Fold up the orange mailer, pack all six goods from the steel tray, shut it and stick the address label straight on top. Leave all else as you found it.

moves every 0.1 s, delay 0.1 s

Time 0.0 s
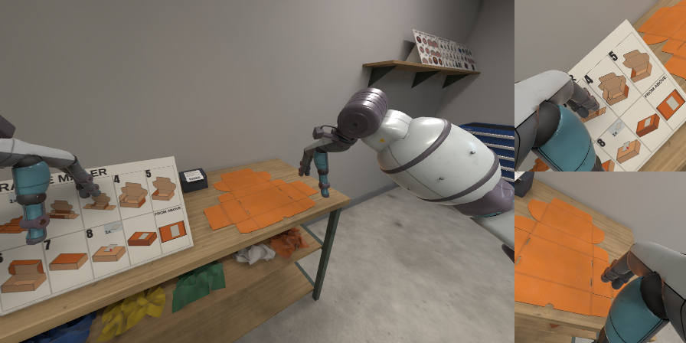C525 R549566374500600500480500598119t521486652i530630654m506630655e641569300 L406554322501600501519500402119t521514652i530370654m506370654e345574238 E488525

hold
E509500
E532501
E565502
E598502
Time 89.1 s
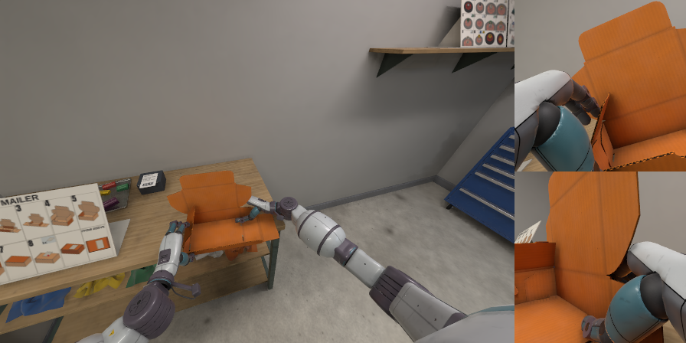C537 R479668384422559477442446560027t532540651i530588655m506586655e600639291 L439650342505577564524562425092t521498653i530385654m506386654e368629198 E485537

L511505512481510506500t501498500e479477545
L510507511479506506500e488485549
L509509511478502505500e498492551
L507511509476501504500t501498501i501501501
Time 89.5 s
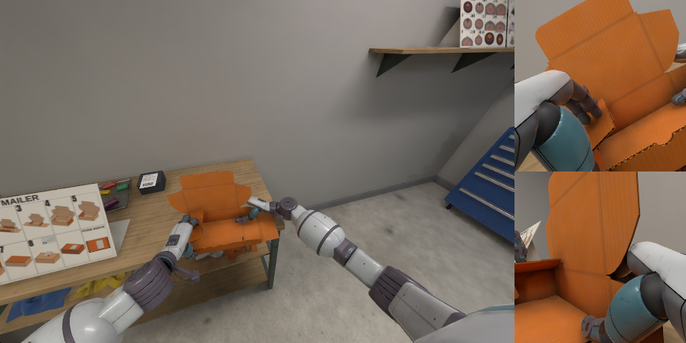C537 R478668384422558477442446560027t532540651i530588655m506586655e600639291 L443653345503591542509541409090t521497653i530386654m506386654e363623218 E485537

L505514506475502503500t500500501
L503522501474500501500m501502502
L500531498474497498500t500501500m503502504
L499542498476502495500i500503500m503505505
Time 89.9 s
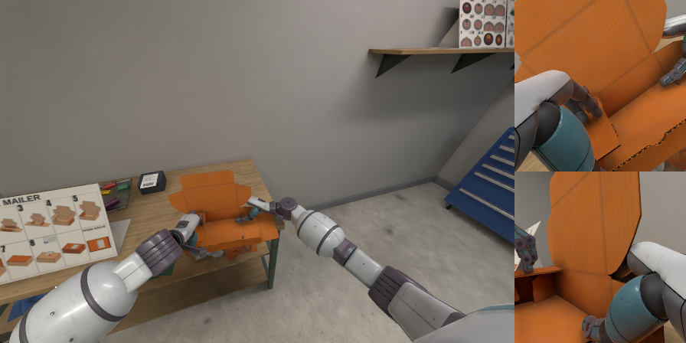C537 R478668385422558478442446561027t531540651i529589655m506586655e599640293 L444652348497598517508517402093t521497654i530385655m503383650e364621234 E485537

L496554499479510491500m504508506
R498504505499500500500 L498504505499500500500t500502499i500502500m504505507
Lm504506508
L499505506494500497500i500499500m503505505
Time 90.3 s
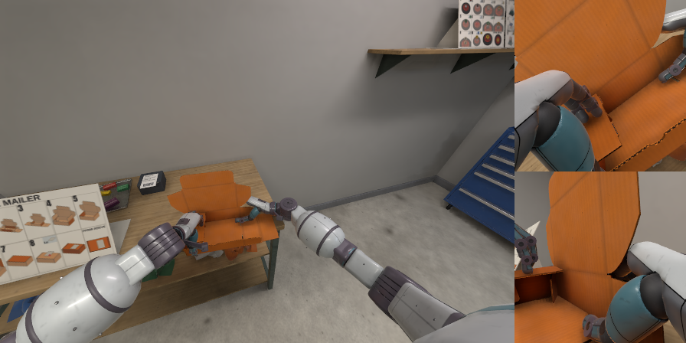C537 R479668384422558477443447562027t532541651i530590655m506586655e600639292 L444651347495598519507520402092t521498653i530387655m506385655e364622232 E485537

Lt500501500m502501503
Li500499500m502499501
Li500499500m502498500
Lm501497500
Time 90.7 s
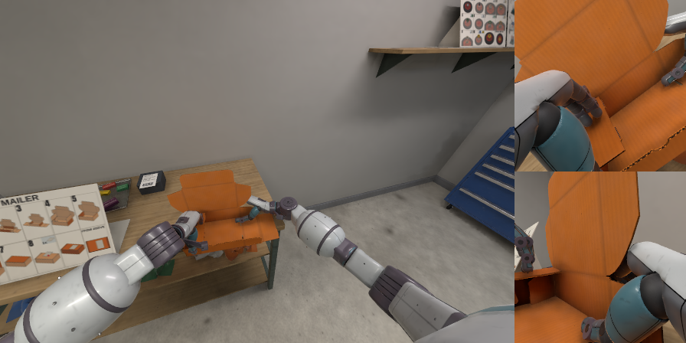C537 R478667384422558477442446562028t531538652i530587655m506586655e599639292 L444650348496598517508517402092t521500653i530386655m507389657e364621233 E485537

L500509501m501496500
R500507501 L499510500497500497500t500498500i500502500m500498499
R500509501 L497511497501502496500m500498499
R500510500 L495513495504503495500t500496500i500502500m499503499
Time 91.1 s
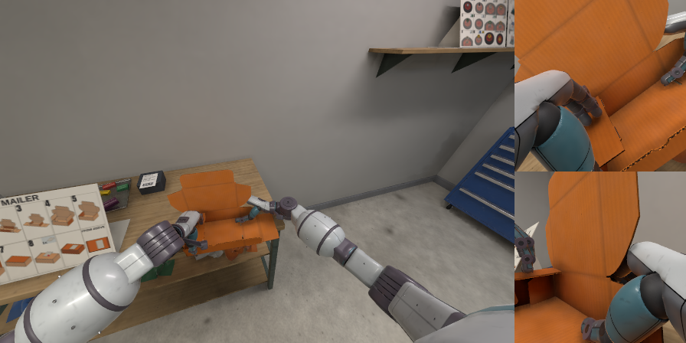C537 R478667384422558477442446562029t531537652i530587655m506586655e599639292 L444651347498598518508518402092t521499653i530386655m507388655e363621231 E485537

R500511500 L493513495505503495500t500494500i500505500m499505500
R500512500 L493512496504503496500t500494500m499505500
L495511497502503496500t500494500i500505500
L496510500501503497500t500499500i500505500m499506501
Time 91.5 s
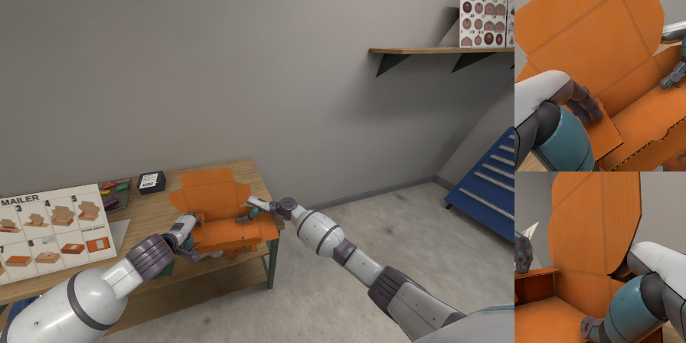C537 R478668385422558477443446562028t533539652i530589655m506586655e599640292 L442652346504596528502528404085t522493653i530392655m506384654e359619221 E485537

L496509501501503497500m499509501
L496509501501503497500t500495501m499502501
L496509501500503497500t500483500i500507500m500505500
L496509502501502497500t501473498i499513499m500508500e496494493
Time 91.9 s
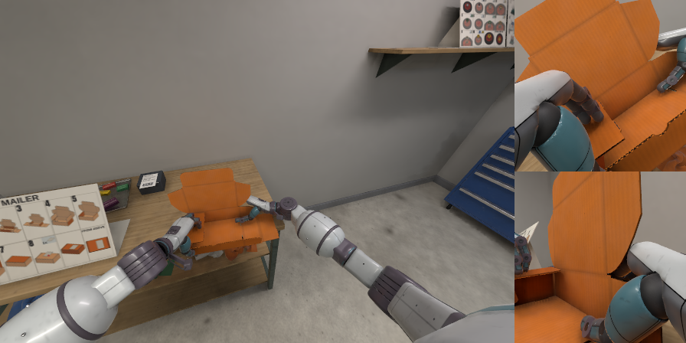C537 R478668385422558477442447562028t533539651i530589655m506586655e599640292 L441653346508594532498533405081t522492653i530396655m506385654e357617217 E485537

L495507502504501497500t501473497i499514499m500510500
R499510500 L495503500507500497500t501480497i500513499m500513500
L496501497510498496500t501489498i500506499m500511499
L496499497511496495500t500495500i500502500m500509500
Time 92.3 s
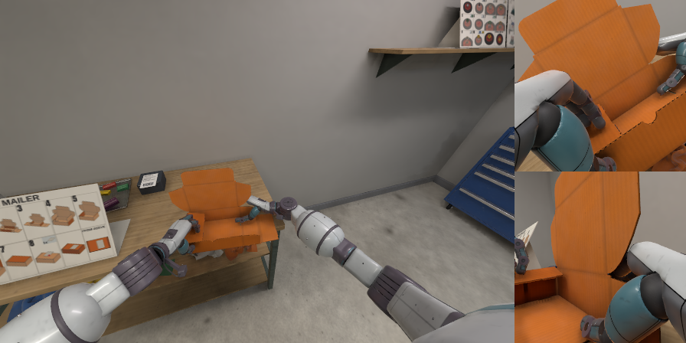C537 R478669385422558477443447562028t533539651i530589655m506586655e599640292 L440654346512591540498541409046t522470652i530413654m506395654e357618210 E485537

L497500498509497496500t499501501i500498501m500506500
L497501499506498498500i500499501
Lm499503500
hold
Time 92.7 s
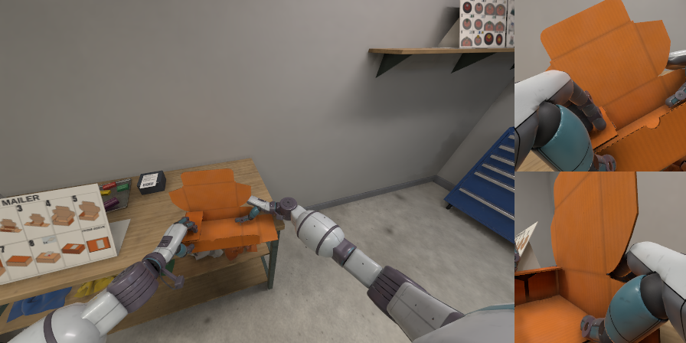C537 R478669385421557477443446562028t533539651i530589655m506586655e598640292 L439653345515585551503551414043t522470653i529411654m506402654e360621203 E485537

Lt499500500
Lt499500500
Lt499501500
L500503503497500500500i500499500
L501504505491502502500t499501500
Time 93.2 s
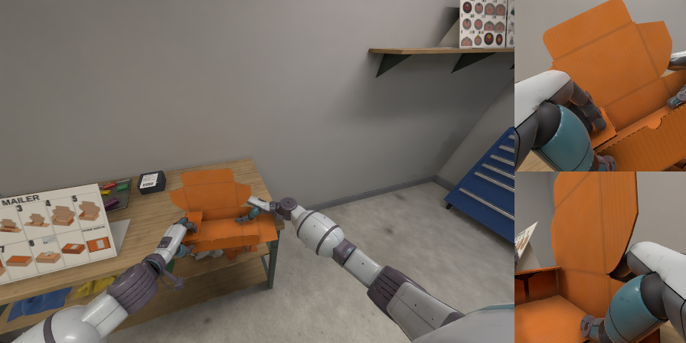C537 R478669385421557477443446562027t533539651i530589655m506586655e598640292 L439653345514585551503551414044t522472653i529412654m505403654e360621204 E485537

L502505508486504503500
L502505509483505503500m500500501
L502506508483505503500
L502506506483505504500t500499500
